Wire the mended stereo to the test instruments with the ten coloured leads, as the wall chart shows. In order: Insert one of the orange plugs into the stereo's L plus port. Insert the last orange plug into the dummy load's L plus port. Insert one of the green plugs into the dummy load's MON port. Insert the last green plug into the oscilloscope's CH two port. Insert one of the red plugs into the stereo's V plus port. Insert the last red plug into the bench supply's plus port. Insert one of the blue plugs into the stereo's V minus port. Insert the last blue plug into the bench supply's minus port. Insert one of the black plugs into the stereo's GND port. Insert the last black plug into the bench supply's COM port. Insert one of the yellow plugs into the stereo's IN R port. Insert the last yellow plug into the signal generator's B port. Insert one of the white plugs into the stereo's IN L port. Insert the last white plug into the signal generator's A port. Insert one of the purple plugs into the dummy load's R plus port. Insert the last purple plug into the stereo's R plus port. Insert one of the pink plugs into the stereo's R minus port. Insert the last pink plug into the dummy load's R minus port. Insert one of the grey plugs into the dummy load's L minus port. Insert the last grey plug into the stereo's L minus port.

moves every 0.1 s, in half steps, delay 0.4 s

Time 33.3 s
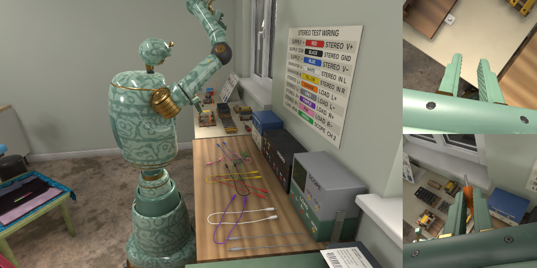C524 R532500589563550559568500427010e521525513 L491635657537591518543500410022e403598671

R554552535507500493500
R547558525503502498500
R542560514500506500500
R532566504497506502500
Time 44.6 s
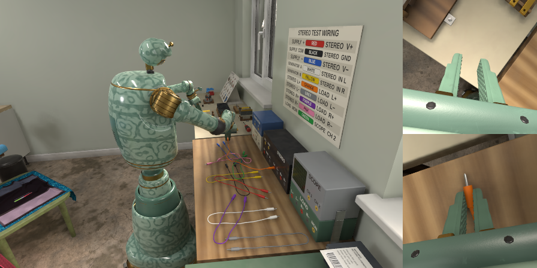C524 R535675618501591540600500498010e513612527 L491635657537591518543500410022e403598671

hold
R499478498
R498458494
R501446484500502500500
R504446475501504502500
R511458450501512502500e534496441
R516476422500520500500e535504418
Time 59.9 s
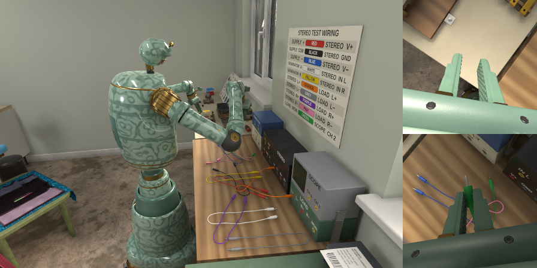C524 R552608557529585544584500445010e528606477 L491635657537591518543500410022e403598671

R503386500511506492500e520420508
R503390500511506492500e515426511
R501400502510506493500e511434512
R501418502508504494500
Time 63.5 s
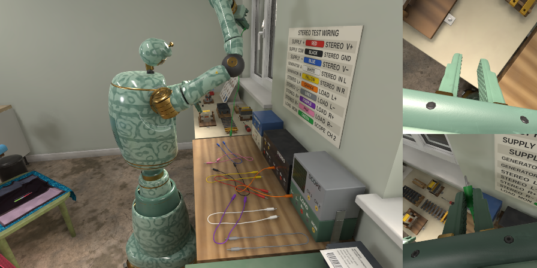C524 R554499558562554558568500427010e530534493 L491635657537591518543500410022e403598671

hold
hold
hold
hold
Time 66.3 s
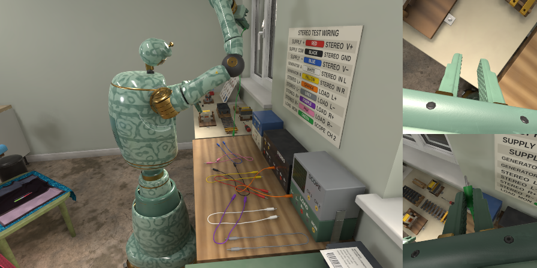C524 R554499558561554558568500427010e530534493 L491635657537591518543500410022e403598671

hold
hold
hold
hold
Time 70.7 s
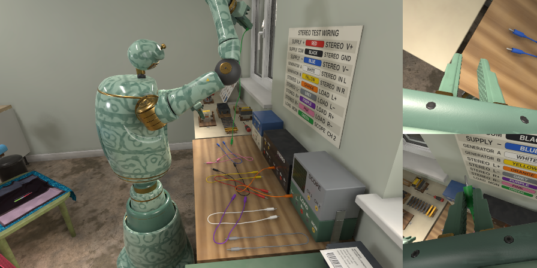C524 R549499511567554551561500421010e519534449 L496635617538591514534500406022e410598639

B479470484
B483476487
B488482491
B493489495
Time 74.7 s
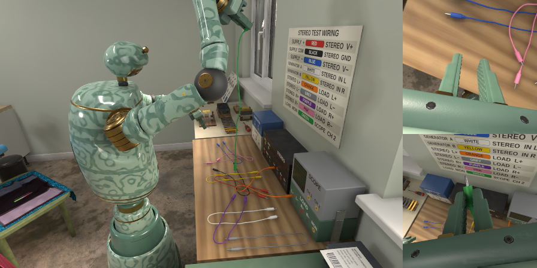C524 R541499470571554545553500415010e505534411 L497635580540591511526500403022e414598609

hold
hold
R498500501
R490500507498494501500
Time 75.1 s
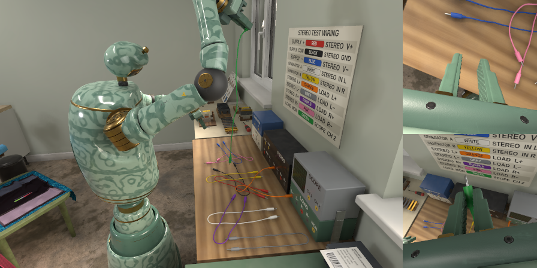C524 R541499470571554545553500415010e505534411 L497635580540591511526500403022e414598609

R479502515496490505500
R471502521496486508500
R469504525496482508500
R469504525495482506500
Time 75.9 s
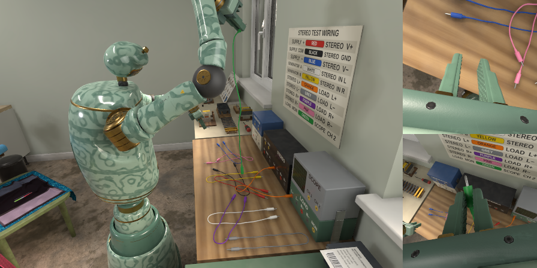C524 R535501475563559551563500422010e504532412 L497635580540591511526500403022e414598609

R456552534491476509500
R460560526490478510500
R463560517489480508500
R466562504489486508500e513528493
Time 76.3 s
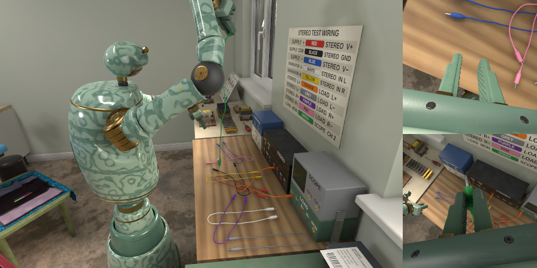C524 R526504481551565556575500433010e503530412 L497635580540591511526500403022e414598609

R471564494490492507500e513534488
R478574486490496507500
R483584483490498507500
R488592477490502507500
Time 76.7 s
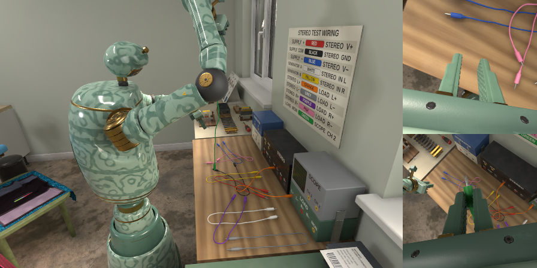C524 R518517486538572558584500445010e506535412 L497635580540591511526500403022e414598609

R492598469492506506500e508560460
R500600458492510506500
R504598450492514506500
R505596442492518506500e489560437
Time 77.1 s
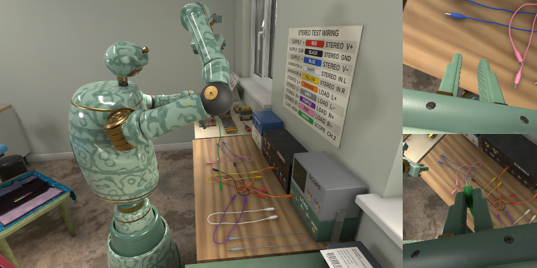C524 R514534484533577554585500447010e508543407 L497635580540591511526500403022e414598610

R507594438493520505500
R512594437493520505500
R515594438493520505500
R517594438495522506500e465564441
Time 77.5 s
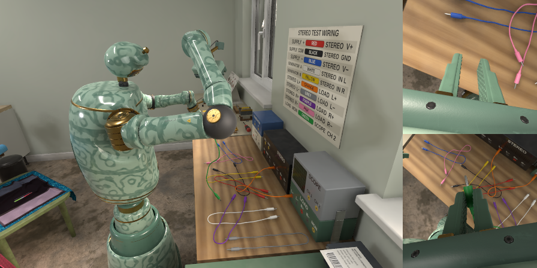C524 R514556474535581547580500440010e509556396 L497635580540591511526500403022e414598610

R520592439495522506500e462564446
R525590438493522505500e456560448
R529588440495520503500e451556452
R534586441495520503500e449552456
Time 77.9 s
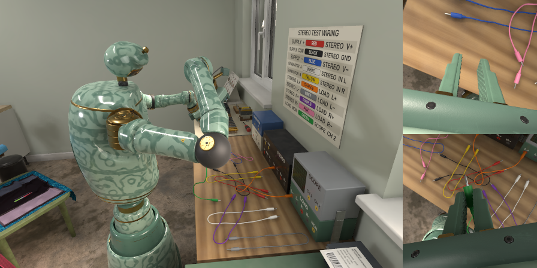C524 R517577461539584538570500429010e504570382 L497635580540591511526500403022e414598609

R539586440495522503500e449546460
R542584443498522504500
R545584443498522504500
R550582442497522502500
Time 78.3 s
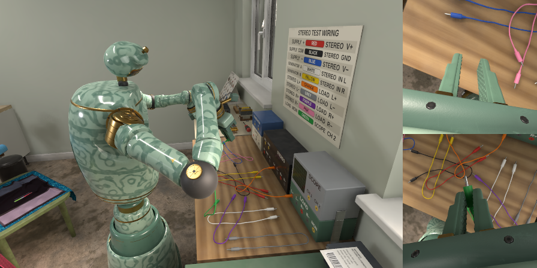C524 R523596448540587529558500419010e494583370 L497635580540591511526500403022e414598609

R552580446497520502500
R558580446498520501500
R560578447498522501500e480542507
R560576447498522501500e486548515
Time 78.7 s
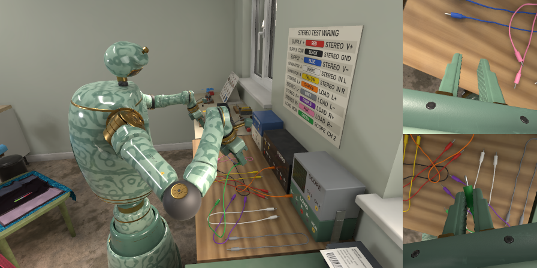C524 R533615435541589521544501410010e483592363 L497635580540591511526500403022e414598609

R562578449498520501500
R567578452500520500500
R569576458500518500500
R564570466500514500500
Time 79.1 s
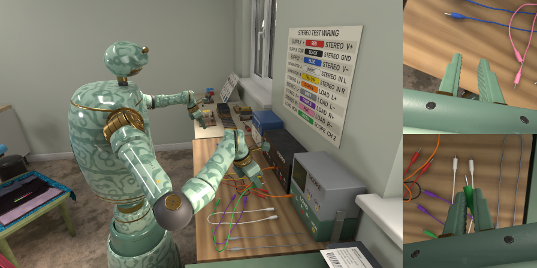C524 R545632424542590513530500405010e477598362 L497635580540591511526500403022e414598609

R557562474500512500500
R547548476500512500500
R536538479500510500500
R533534481500510500500
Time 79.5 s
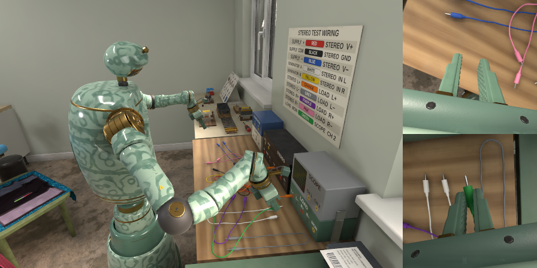C524 R559650413542591507517500401010e477607366 L497635580540591511526500403022e414598609

R534534486500508500500
R536534489500506500500
R535532494502504499500
R523518501
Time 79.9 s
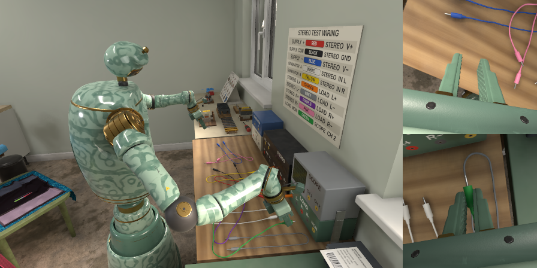C524 R568661408541591503509500400010e480612373 L497635580540591511526500403022e414598609

R510504503
hold
hold
hold
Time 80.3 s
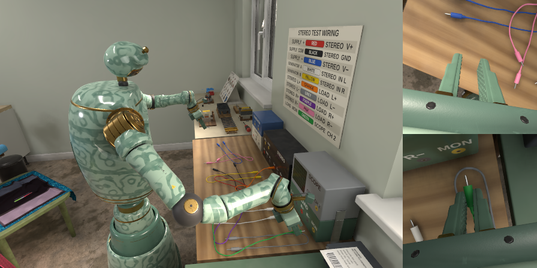C524 R576669405541591502505500400010e485614380 L497635580540591511526500403022e414598609

hold
R500498503
R501496504
hold
R500498500
hold
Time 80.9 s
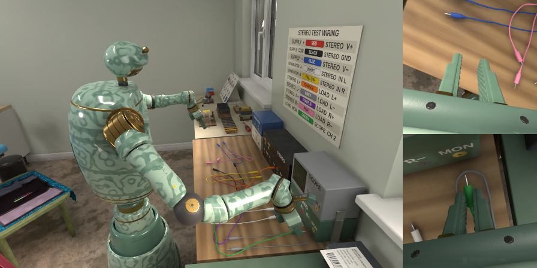C524 R576668406541591502505500400010e485614380 L497635580540591511526500403022e414598609

hold
R514498500500500503500
R527496500499500506500
R528496502
R523498501
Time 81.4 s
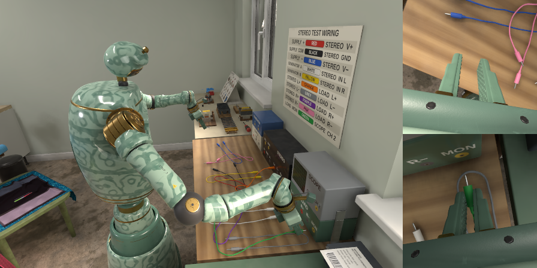C524 R576668406541591502505500400010e485614381 L497635580540591511526500403022e414598609

R520498500
R522498499
R527498500
R532498499
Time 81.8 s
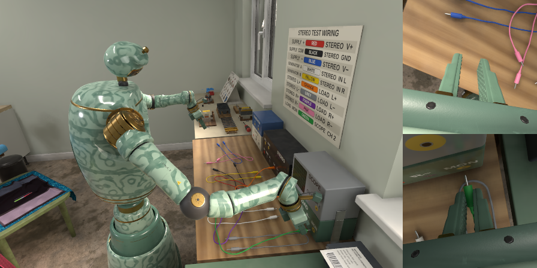C524 R581668406538592502505500400010e490613386 L497635580540591511526500403022e414598609

R524498500
hold
R516498498
hold
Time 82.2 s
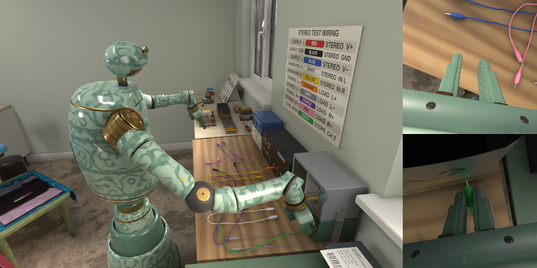C524 R585668406538593502505500400010e494611390 L497635580540591511526500403022e414598609

R514498500
R506498498
R497498500
R496498498
R497498500
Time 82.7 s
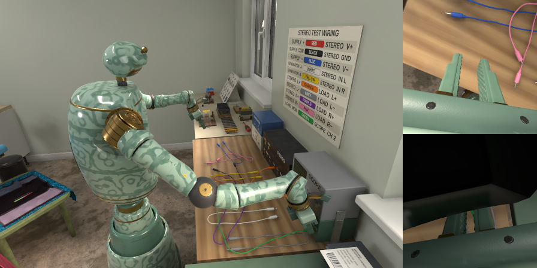C524 R586668406536593502505500400010e495610392 L497635580540591511526500403022e414598609

R497498500
hold
R497498500500500500512
hold
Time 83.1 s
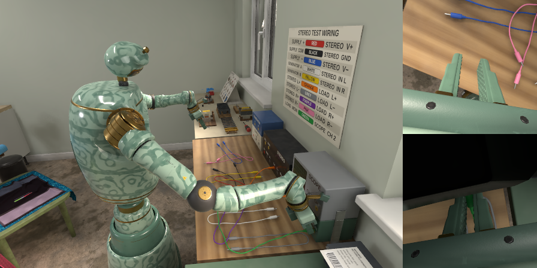C524 R586668406538592502505500400010e494611390 L498635580540591511526500403022e414598609

hold
hold
R497498500
R488484501500492500500
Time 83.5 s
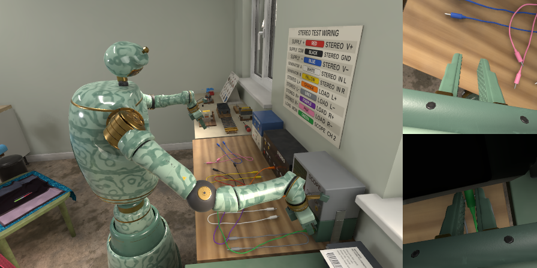C524 R586668406539592502505500400023e494611390 L497635580540591511526500403022e414598609

R477472506500482500500
R457470519500474500500
R435474537500466500500
R417484552500462500500
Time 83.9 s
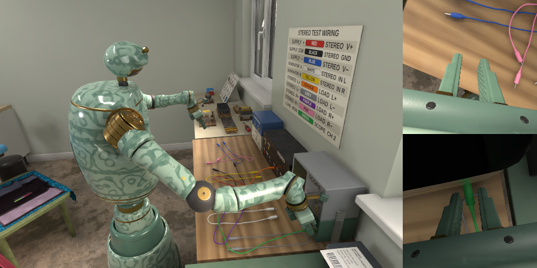C524 R585666406539592503507500400022e493611388 L497635580540591511526500403022e414598609

R408494564501462502500
R404500569501460502500
R402500570503460500500
R401500568503460500500
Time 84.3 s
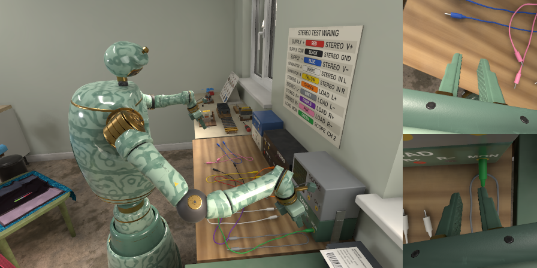C524 R574661412538592510527499404022e487612381 L497635580540591511526500403022e414598609

R403500567501460502500
R403502567501460502500
R401502568503460500500
R401500568503460500500
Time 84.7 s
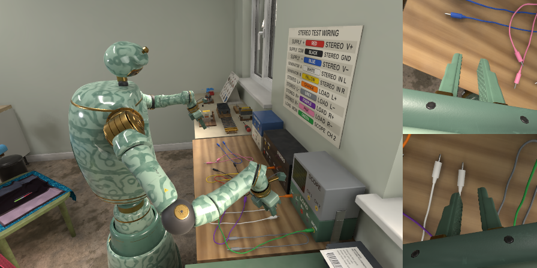C524 R554661426534592521553499415022e478613372 L497635580540591511526500403022e414598609

R401500568501460502500
R403502567501460502500
R411504561501460502500
R429514548502462499500
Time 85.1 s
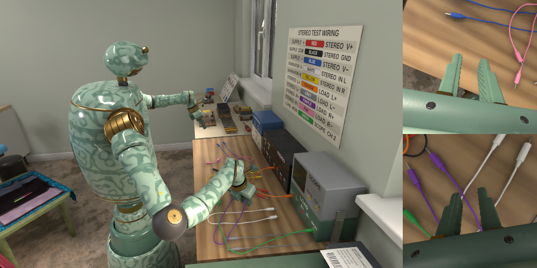C524 R533661440527591530575500434022e472614368 L497635580540591511526500403022e414598609

R452526532502464499500
R473528517501472502500e491516511
R489524505501482502500
R496514501500490500500
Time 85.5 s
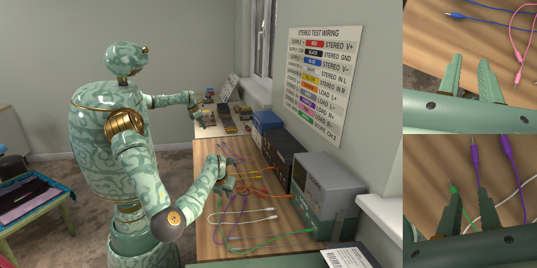C524 R514662454517591537591500459022e470616369 L497635580540591511526500403022e414598609

hold
hold
R503514500
R506530501500498500500
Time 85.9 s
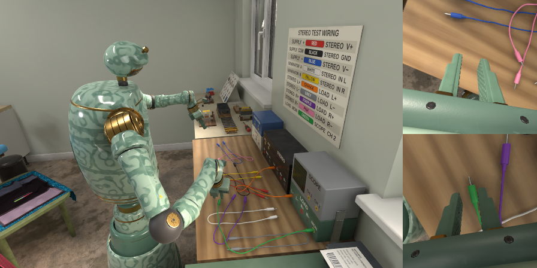C524 R509667457510591540597500476022e468620371 L497635580540591511526500403022e414598609

R504534502
R500530500
R497518500
hold
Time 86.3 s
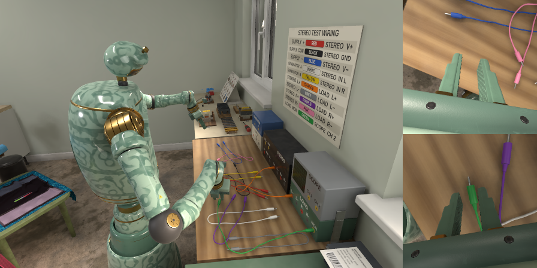C524 R509671457509591540597500477022e468621372 L497635580540591511526500403022e414598609

hold
R500498500500500500477
hold
hold
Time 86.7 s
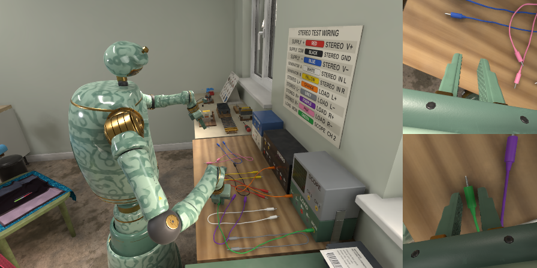C524 R509675457509591540597500478022e467622373 L497635580540591511526500403022e414598609

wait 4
R500500500
R499500498
R499500498
hold
hold
R500478497500508500500
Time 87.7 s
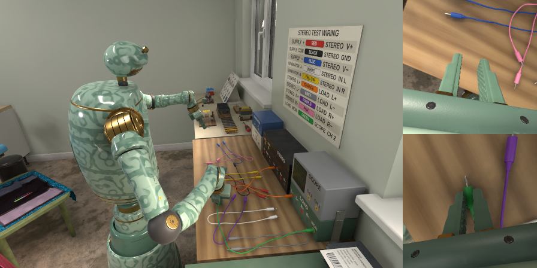C524 R509675457509591540597500478010e467622373 L497635580540591511526500403022e414598609

R503454493500518500500
R514434482500526500500
R531428471500534500500
R556442455500538500500
R579460441500538500500
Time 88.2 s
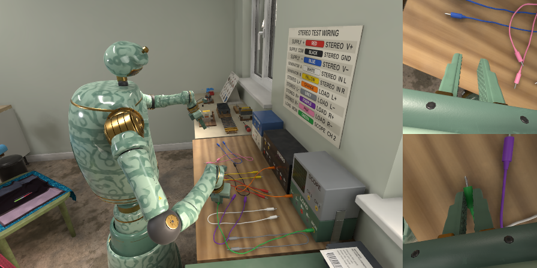C524 R510670456512591539596500471010e467621372 L497635580540591511526500403022e414598609

R591470435500538500500e512476486
R593472434500540500500
R592472432500540500500
R592472432499538498500
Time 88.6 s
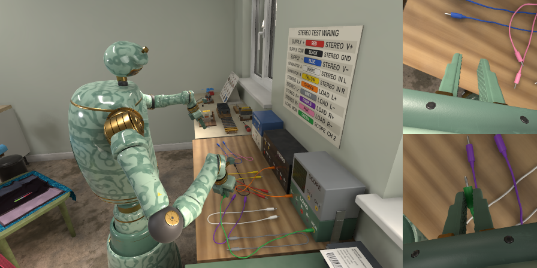C524 R521658447522591535585500447010e470613367 L497635580540591511526500403022e414598609

R592472432499538498500
R590472433499540498500
R590470433499540498500
R589472432499540498500
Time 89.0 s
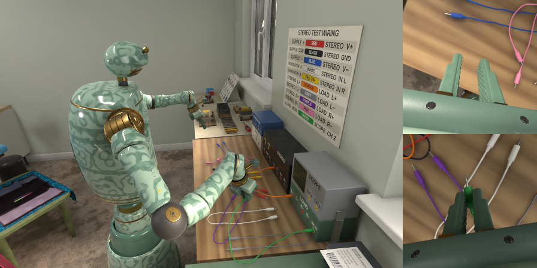C524 R541652433530591527566500425010e474609365 L497635580540591511526500403022e414598609

R585476437499540498500
R579480446499538498500
R564488462499538498500
R548496478499536498500
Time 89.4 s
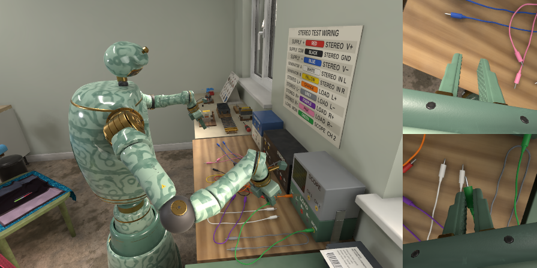C524 R558647420536591519545501411010e479606367 L497635580540591511526500403022e414598609

R530502491497528500500
R516504498497520500500
R507502500
R503500500
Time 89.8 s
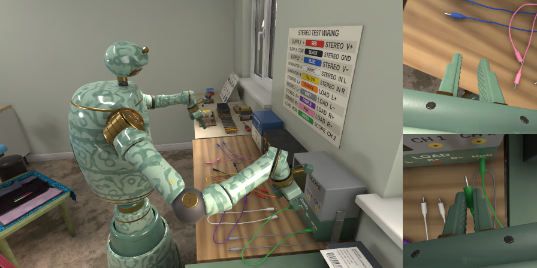C524 R575644409540591506514501401010e488605375 L497635580540591511526500403022e414598609

R498500501500500500500
hold
hold
R511498492502502499500
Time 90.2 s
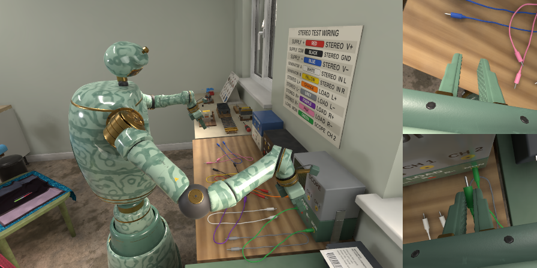C524 R577644409541591502505500400010e490605377 L497635580540591511526500403022e414598609

R524498485
R526498489
R519498496
R518498502
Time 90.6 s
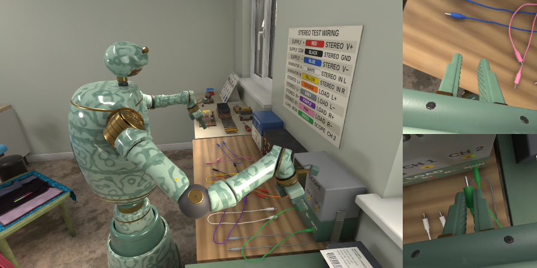C524 R577644409541591502505500400010e490605377 L497635580540591511526500403022e414598609

R523498501
R527498500
R532498499
R524498500
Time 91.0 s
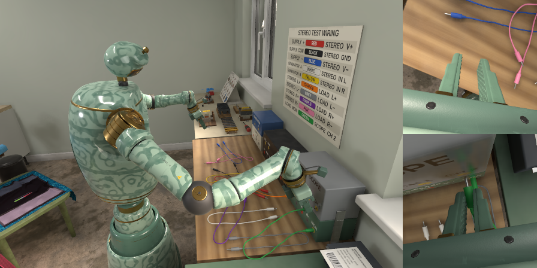C524 R583644407541591502504500400010e493605381 L497635580540591511526500403022e414598609

hold
hold
hold
R505498497
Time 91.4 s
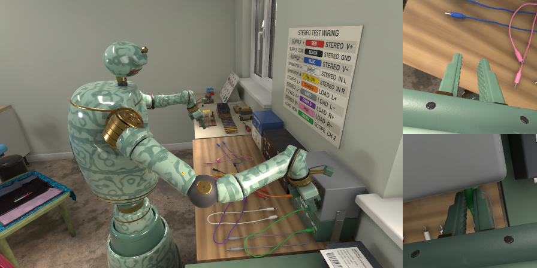C524 R586644407539592502505500400011e496603385 L497635580540591511526500403022e414598609

R496498498
R494498499
R494498499
hold
hold
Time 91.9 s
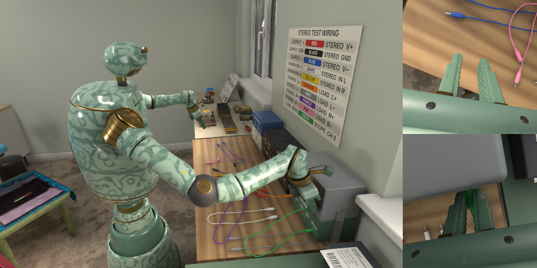C524 R586644407539592502505500400010e496603385 L497635580540591511526500403022e414598609

R497498500
hold
R497498500
hold
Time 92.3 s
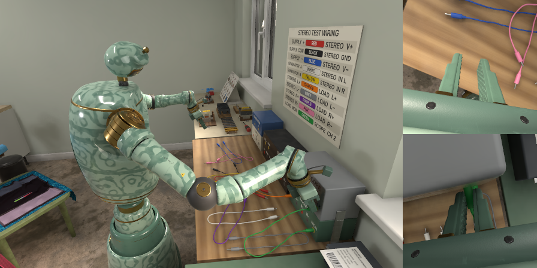C524 R586644407541591502504500400010e495604383 L498635580540591511526500403022e414598609

R499498498500500500500
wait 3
R497498500500500500512 L512506482500502500500
L524514461500506500500
L540522439500510500500
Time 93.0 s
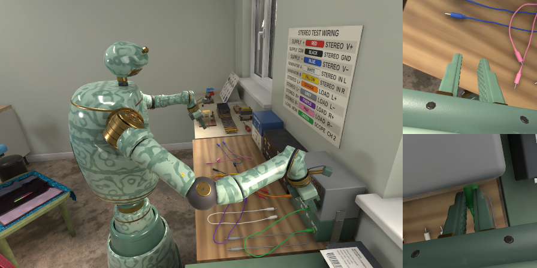C524 R586644407541591502504501400010e495604384 L497635580540591511526500403022e414598609

R497498500 L550528422500512500500
R487486499 L556532413500514500500
R472472495498500501500 L556532410500514500500
R453468492498496501500 L556532410499514498500
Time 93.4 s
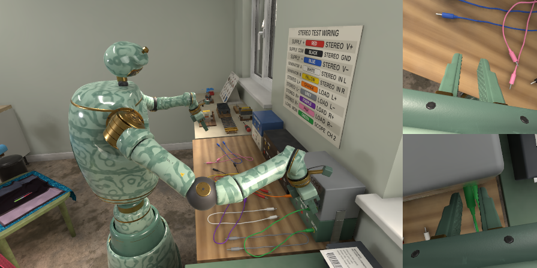C524 R586644407541591502504501400022e495604384 L501637574540591510523500403022e417601608

R437476491500494500500 L555532412499516498500
R419488487501490502500 L555532412500516500500
R407498483501486502500 L556532410500514500500
R400504481501484502500 L556532413499514498500
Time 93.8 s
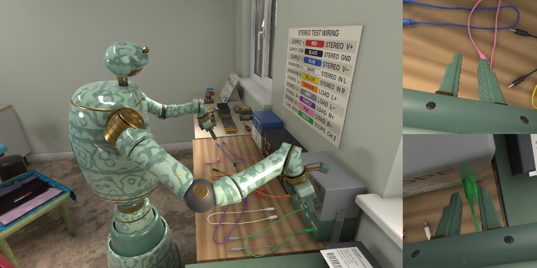C524 R582640407541591502505500400022e493604381 L513644556540591506513500401022e433611597

R400504481501484502500 L552530418499514498500
R403504481501484502500 L541522436499510498500
R410504484501486502500 L526516457499506498500
R427502488501488502500 L513506481499504498500
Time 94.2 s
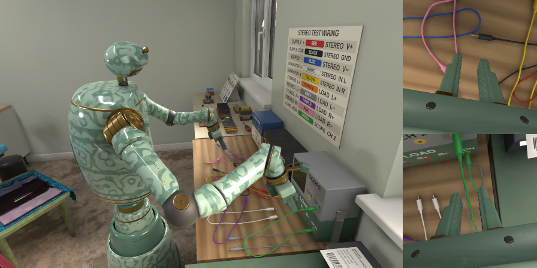C524 R564638403541591505513500401022e482601367 L526651536540592501502500400022e447617582

R451500493501492502500
R476500497 L500500500
hold
hold
